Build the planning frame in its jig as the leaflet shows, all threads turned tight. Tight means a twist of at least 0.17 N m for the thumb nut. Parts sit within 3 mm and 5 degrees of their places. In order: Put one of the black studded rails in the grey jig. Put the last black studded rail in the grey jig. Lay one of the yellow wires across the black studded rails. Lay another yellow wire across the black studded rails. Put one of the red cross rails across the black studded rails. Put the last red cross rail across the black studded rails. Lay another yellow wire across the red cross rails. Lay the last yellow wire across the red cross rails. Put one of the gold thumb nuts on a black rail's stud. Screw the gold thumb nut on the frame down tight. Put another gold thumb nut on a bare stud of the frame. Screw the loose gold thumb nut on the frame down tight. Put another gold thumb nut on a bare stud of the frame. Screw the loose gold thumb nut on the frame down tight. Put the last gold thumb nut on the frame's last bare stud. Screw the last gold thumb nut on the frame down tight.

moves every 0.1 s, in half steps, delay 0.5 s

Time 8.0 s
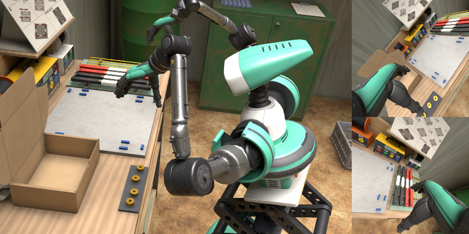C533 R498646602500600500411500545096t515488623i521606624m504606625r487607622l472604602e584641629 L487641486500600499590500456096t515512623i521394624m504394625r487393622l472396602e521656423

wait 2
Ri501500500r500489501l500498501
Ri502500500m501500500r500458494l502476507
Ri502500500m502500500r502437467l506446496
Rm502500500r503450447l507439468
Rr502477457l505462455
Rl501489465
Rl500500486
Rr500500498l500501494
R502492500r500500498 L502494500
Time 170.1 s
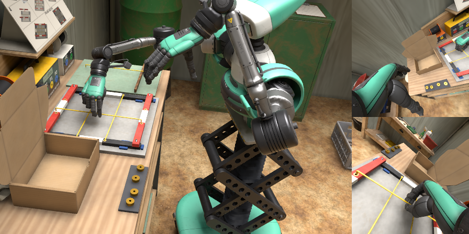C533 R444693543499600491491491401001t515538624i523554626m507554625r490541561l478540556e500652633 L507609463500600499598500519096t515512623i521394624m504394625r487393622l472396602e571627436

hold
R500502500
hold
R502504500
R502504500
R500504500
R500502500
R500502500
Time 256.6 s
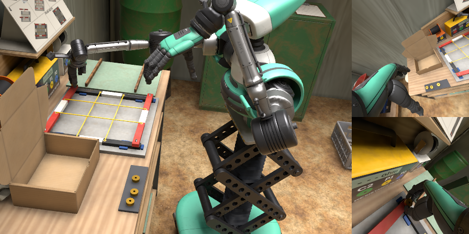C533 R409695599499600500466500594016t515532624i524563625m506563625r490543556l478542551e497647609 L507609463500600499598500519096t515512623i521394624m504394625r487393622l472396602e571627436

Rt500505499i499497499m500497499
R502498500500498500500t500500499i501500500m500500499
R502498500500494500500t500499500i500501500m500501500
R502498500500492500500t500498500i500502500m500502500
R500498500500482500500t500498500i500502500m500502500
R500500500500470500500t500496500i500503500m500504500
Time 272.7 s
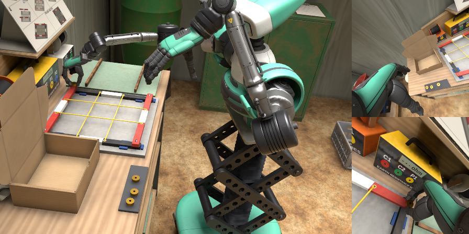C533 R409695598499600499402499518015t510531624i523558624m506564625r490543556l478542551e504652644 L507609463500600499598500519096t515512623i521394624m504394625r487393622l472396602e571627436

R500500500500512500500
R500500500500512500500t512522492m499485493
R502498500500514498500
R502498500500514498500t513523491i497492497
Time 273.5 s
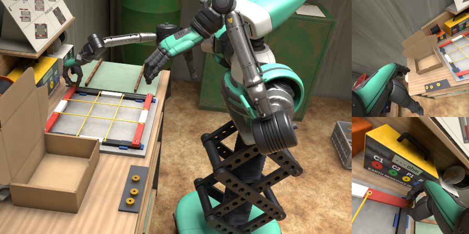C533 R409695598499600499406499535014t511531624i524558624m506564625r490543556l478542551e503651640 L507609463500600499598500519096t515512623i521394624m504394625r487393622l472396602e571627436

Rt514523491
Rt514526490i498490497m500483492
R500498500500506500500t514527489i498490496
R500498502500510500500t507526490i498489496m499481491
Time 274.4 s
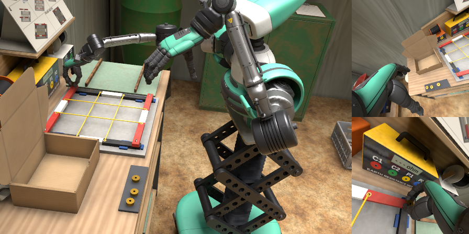C533 R408695598499600499407499537005t526540621i523556624m507562625r490543556l478542551e502651639 L507609463500600499598500519096t515512623i521394624m504394625r487393622l472396602e571627436

Rt489494502i500497499m500494498
Rt489492504i500499500m500495499
Rt489490504m500496499
Rt489489504i500499500m500497499r500500501l501500501
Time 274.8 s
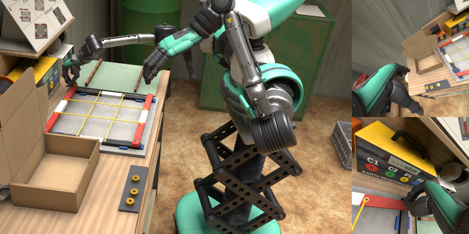C533 R408695598499600499410499544000t527549618i523557624m506560625r490543556l478542551e501651638 L507609463500600499598500519096t515512623i521394624m504394625r487393622l472396602e571627436

Rt489488504i500499500r500499502l501499502
Rt489487504i501500500m500498499r500499503l501499503
Rt489486504r500499504l500499503
R504496500500500500500l500499503
Rr500499503l500499503
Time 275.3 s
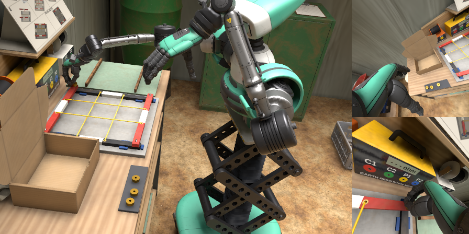C533 R408695598498600499412499547000t527548619i523558625m506560626r490543556l478542551e501651637 L507609463500600499598500519096t515512623i521394624m504394625r487393622l472396602e571627436

Rt490488504i499500500m500498499
hold
hold
Rr500500501
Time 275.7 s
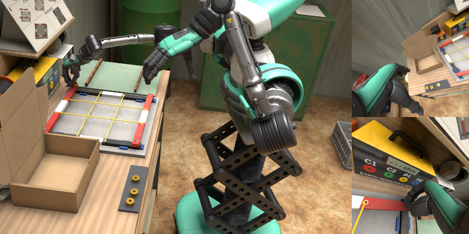C533 R407695598498600499412499547000t526546620i524559625m506560626r490542560l479540554e501651637 L507609463500600499598500519096t515512623i521394624m504394625r487393622l472396602e571627436

R508506505502498498500t492489503i500501500m500499499l501500501
R512506503502494496500t492485504i501505501m500503500r500500502l501500502
R512506505502492496500t491482504i501509500m500507500r500500502l500500502
R508506505502490498500t493483503i500509500m500507499r500500502l500500502
R502502504502480500500t494490501m500505499
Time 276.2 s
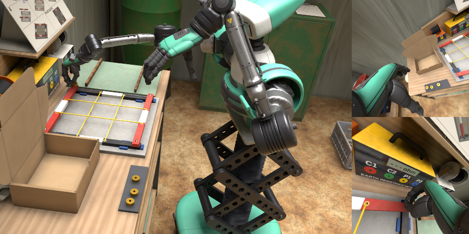C533 R407694598498600499412499547001t523543621i523558625m506561626r490541562l478539557e501650637 L507609463500600499598500519096t515512623i521394624m504394625r487393622l472396602e571627436

R502498502500468500500t498496500i500503500m500503500r500499501
R502498502500460500500t500499500m500501500
R502500502500462500500
R502500502498476500500
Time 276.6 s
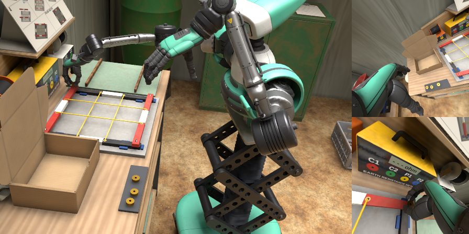C533 R409695598500600500410500543021t517529624i524565625m506566626r490541565l479539559e502651638 L507609463500600499598500519096t515512623i521394624m504394625r487393622l472396602e571627436

R502498500
hold
hold
Rt500504500i500497500m500498500
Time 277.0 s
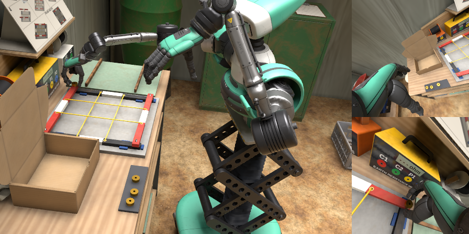C533 R409695599499600500402499520031t515524624i524569625m506570625r490540566l479539560e504651643 L507609463500600499598500519096t515512623i521394624m504394625r487393622l472396602e571627436

R500500500500502500500t500509500i500492500m500492500
R500500500500504500500t500506500i500495500m500490500
R500500500500506500500t500505500i500495500m500495500
R500500500502508500500t501508498i499497499m500497499
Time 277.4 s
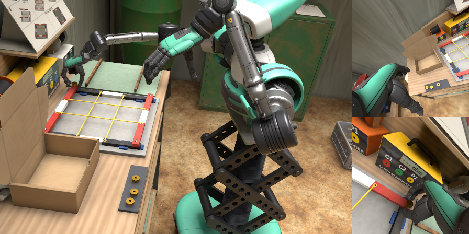C533 R409695598499600499401499513031t515524624i524569625m506570625r490540566l479539560e505652645 L507609463500600499598500519096t515512623i521394624m504394625r487393622l472396602e571627436

R500500500500512500500t502525490i498489496m499489494r500501498l500500498
R500500500500516500500t505539481i497483492m499482490r500500497
R500500502500520500500t505540480i497483493m499480490r500500497l501500497
R500498502500522500500t505537482r500500497
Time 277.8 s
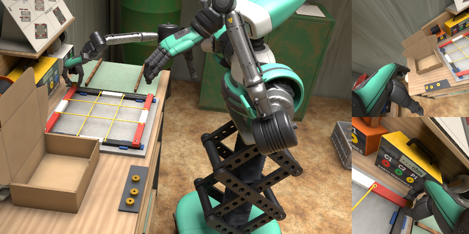C533 R409695598499600499401499515020t515529625i524563625m506564626r490540566l479539560e504652645 L507609463500600499598500519096t515512623i521394624m504394625r487393622l472396602e571627436

R500498504500522500500t499526488i499489496m499481491r500500497l501501498
R501498508502522500500t499526486i499490496m499482492r500500497l501500498
R504498506500522500500t497517491i499488495m499484493r500500497l500500498
R506498506500518500500t497515493i499488496m499485494l500500498e495492490
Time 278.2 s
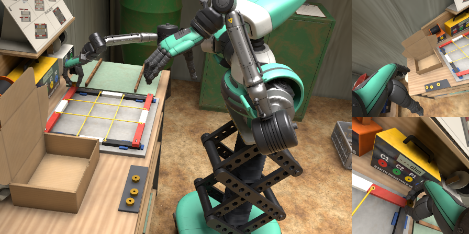C533 R409695598499600500403499524014t516533624i523559624m506565625r490540564l479539558e504652643 L507609463500600499598500519096t515512623i521394624m504394625r487393622l472396602e571627436

R506498506500512500500t496512494i499489496m498486494r500501497l500500498
R506498504502508498500t496508496i499489496m498488495l500501498
R508498501502506498500t496502500i498491497m499492497l500501498
R508498499500508500500t496497502i499493498m500494498r499501499
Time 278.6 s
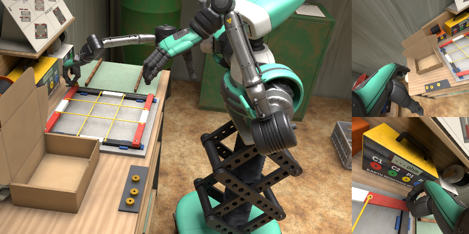C533 R408695598499600500408499539000t522550618i522556623m507560624r490540560l479540555e502652639 L507609463500600499598500519096t515512623i521394624m504394625r487393622l472396602e571627436

R508498499500508500500t495494503i499495499m500496499r499501499l500501499
R508498501500508500500t495492503i499496499m500497499
R506498502500508498500t495491504i499497499m500497499r500501500
R506500502500506498500t494490504m500498499r500501501l500500501
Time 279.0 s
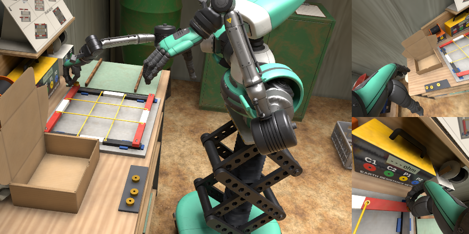C533 R408695599499600500412499547000t521551618i524558625m506558624r491541557l479540552e501651637 L507609463500600499598500519096t515512623i521394624m504394625r487393622l472396602e571627436

R508500499500506500500t494490504i500498499r500500502l501499502
R508500499500508500500t494489503r500499503l501499503
R508500501500508498500m500498499r500499504l501499503
R506500502500512498500t494489503i500499500l500499503
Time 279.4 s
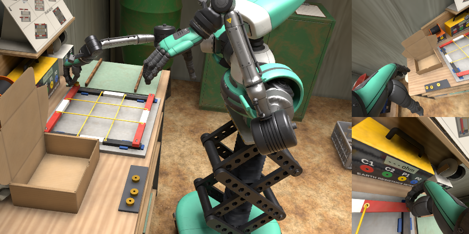C533 R408695598499600500414499552000t521549619i523558625m506560625r490542556l478541551e501651636 L507609463500600499598500519096t515512623i521394624m504394625r487393622l472396602e571627436

R506500502500518500500t494489504r500500503
R508500501502522500500t494491503i500499500l500500502
R508500499502522498500
R508502499500522498500t494491503
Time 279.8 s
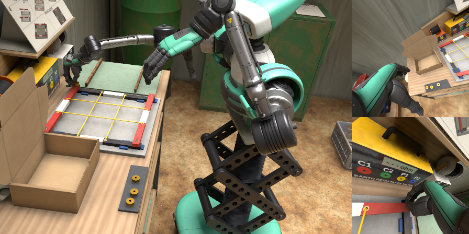C533 R408695598499600499417499556000t521547620i524558625m506561626r490541559l479540554e501650635 L507609463500600499598500519096t515512623i521394624m504394625r487393622l472396602e571627436

R508502499500520498500
R508502499500520498500t495491503r500499501
R508502499500522500500
R508502497500522500500m500497499l501499501
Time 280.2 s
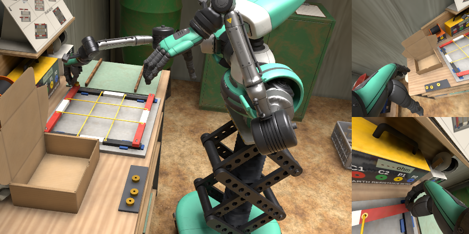C533 R408694599499600500426499567000t521545621i524558625m507561626r490541563l478540557e500650631 L507609463500600499598500519096t515512623i521394624m504394625r487393622l472396602e571627436

R508502497500520498500t495491503r500500501
R508502497500520498500
R508502495500520498500
R508502495500512498500
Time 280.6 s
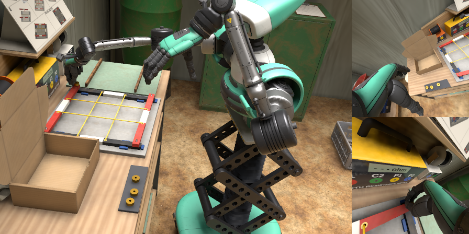C533 R408694599499600499437500578000t521545621i524558625m507562626r490541563l478540557e498650625 L507609463500600499598500519096t515512623i521394624m504394625r487393622l472396602e571627436

hold
hold
R502498500500500500500
hold
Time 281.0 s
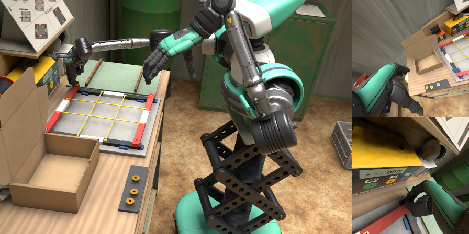C533 R408694599499600499450500587001t521544622i524558625m507563626r490540564l479539558e498649619 L507609463500600499598500519096t515512623i521394624m504394625r487393622l472396602e571627436

hold
hold
R502498500500500500500
hold
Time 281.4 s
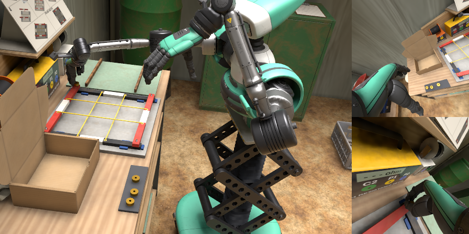C533 R408694599499600499454500589002t521543622i524557625m507563626r490540564l479539558e497649617 L507609463500600499598500519096t515512623i521394624m504394625r487393622l472396602e571627436

hold
hold
R502498500500500500500
hold
hold
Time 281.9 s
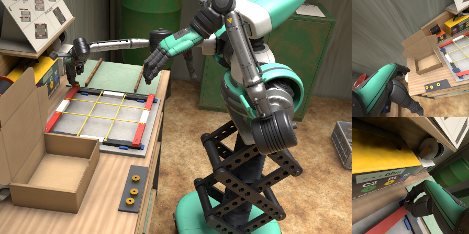C533 R408694599498600499454500589004t520540623i524557625m507562626r490540564l479539558e497648616 L507609463500600499598500519096t515512623i521394624m504394625r487393622l472396602e571627436

hold
R502500500
R504502498t496498500i500501500m499498499
R510504495500496498500t497494500i500505500m499502499r500500501l500500501
R512506495500492496500t497489500i500510500m500506499
R510504497500490498500t497488500i500511500m500506499r500500501l500500501
R506500500500486500500m500505499r500500501l500500501
R504500502500476500500m500503500
R504500504500456500500m500501500
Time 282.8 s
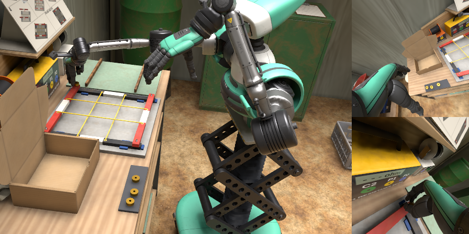C533 R408694599498600500454499589007t518537624i524557625m507561626r490540564l479539558e497648616 L507609463500600499598500519096t515512623i521394624m504394625r487393622l472396602e571627436

R504500506500434500500
R506500506500420498500
R506498504500414498500e528502584
R504498502498430500500
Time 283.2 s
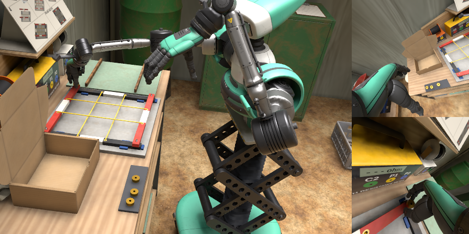C533 R409695599499600500448500585029t515525624i524569625m506569625r490540566l479539559e498650620 L507609463500600499598500519096t515512623i521394624m504394625r487393622l472396602e571627436

R502498502498464502500
hold
hold
hold
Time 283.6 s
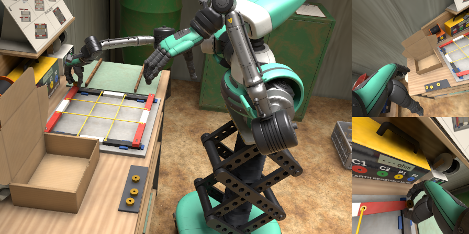C533 R410695599500600500416500554031t515524624i524570625m506570625r490540566l479539560e501652637 L507609463500600499598500519096t515512623i521394624m504394625r487393622l472396602e571627436

R500500500t500504500i500496500m500496500
R500500500500502500500t500510500i500490500m500490500
R500500500500504500500t500504500i500499500m500499500
R500500500500506500500t501518495i499492498m499492497r500500498l500500498
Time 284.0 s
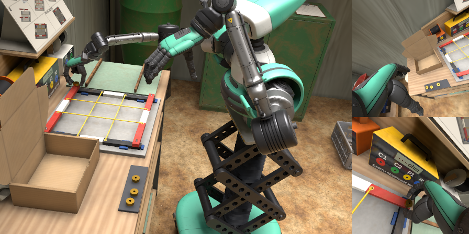C533 R411695600499600500403499525031t515524624i524570625m506570625r490540566l479539560e505652645 L507609463500600499598500519096t515512623i521394624m504394625r487393622l472396602e571627436

R500500500500508500500t503530488i498487495m499487494r500500497l501500497
R500500500500512500500t504536483i498483493m499483492
R500498500500518500500t504531486i498485494m500485493r500500497l501501497
R498498500500520500500t506532485i497484494m500483492r500500497
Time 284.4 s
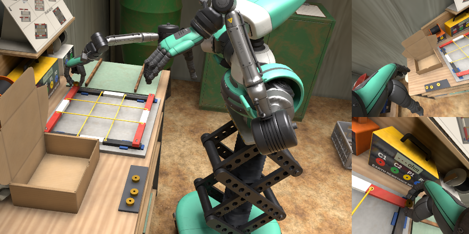C533 R411695600499600500403499526020t515529624i524564625m506565625r490540566l479539560e505652645 L507609463500600499598500519096t515512623i521394624m504394625r487393622l472396602e571627436

R498498500500520500500t508536482i496483494m500480491l501500498
R500498500500520500500t509539479i496482493m499479490r500500497l500500498
R500498500500516500500l500500498
R502498502500512500500t504535482i497484494m497479490r500501497l500500498
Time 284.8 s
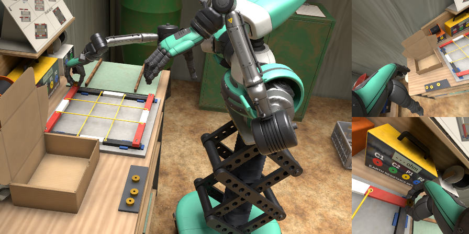C533 R411695600499600500406499533015t513533623i524562624m505564624r490540563l479539557e504652644 L507609463500600499598500519096t515512623i521394624m504394625r487393622l472396602e571627436

R502498502500508500500t501530485i498487495m497481491l500501498
R502498502500506498500t501531485r500501498
R502498504500508498500t502533483i498486494m500479490r499501498
R502498504500508500500t503534482i497487494m500478489l500501499
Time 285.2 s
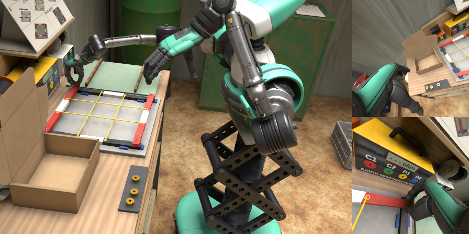C533 R410695599499600499411499546012t518535623i523560624m508565625r490540560l479540554e503652640 L507609463500600499598500519096t515512623i521394624m504394625r487393622l472396602e571627436

R502498504500508500500r499501499
R502498504500508500500t502533483i497489495r500502499
R502498504502508500500
R502498506500508500500
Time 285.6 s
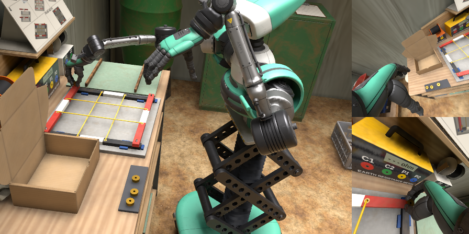C533 R410695599499600499414500551011t517535623i524558624m505565625r490541557l479541552e502652638 L507609463500600499598500519096t515512623i521394624m504394625r487393622l472396602e571627436

R502498506500508500500
R502498506500508500500
R502498506500508500500t503532484i498490496
R502498506500508498500
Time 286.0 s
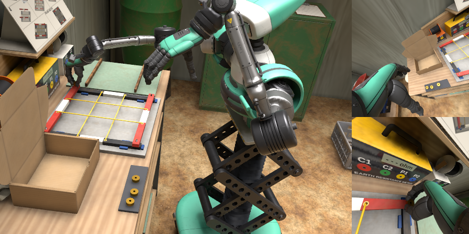C533 R410695599499600499417500556011t516535623i524557623m506565625r490543556l478542551e501652637 L507609463500600499598500519096t515512623i521394624m504394625r487393622l472396602e571627436

R502498506500508498500
R502498506500510500500
R502498506500510500500t504531484i497492496m499478489
R502498506500508500500t504531485
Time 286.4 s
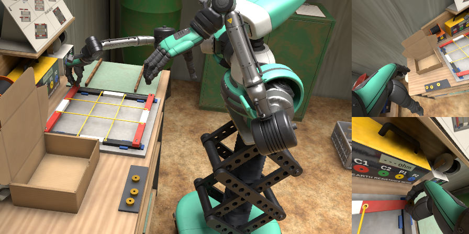C533 R410695599499600500420499560011t516535623i524557623m506565625r490543556l478542551e501652635 L507609463500600499598500519096t515512623i521394624m504394625r487393622l472396602e571627436

R502498502500498500500i498492497
hold
hold
hold
